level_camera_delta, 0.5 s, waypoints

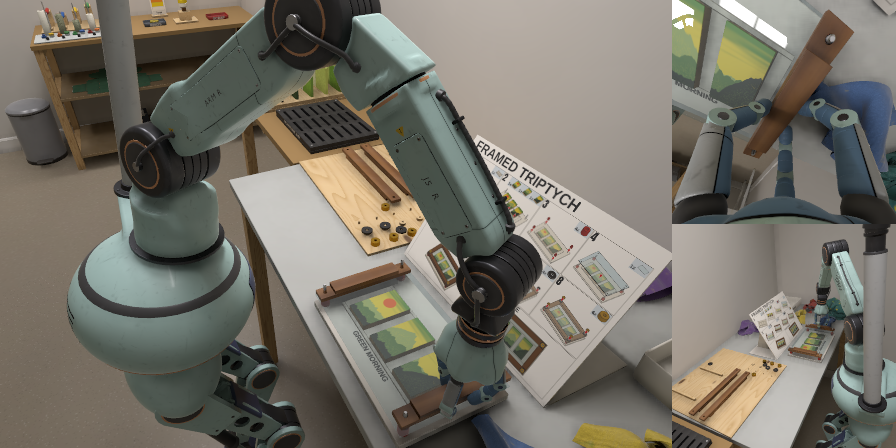R 174 609 409, -3 100 6, 42 7 -91, 32, tips 0 -24 148, 20 14 148, -20 14 148. Base. Camera 1478, 0 59 81, 100 1 0

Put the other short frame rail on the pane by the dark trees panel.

R500512501496500498485t500522489i493484494m507484494 B500500500
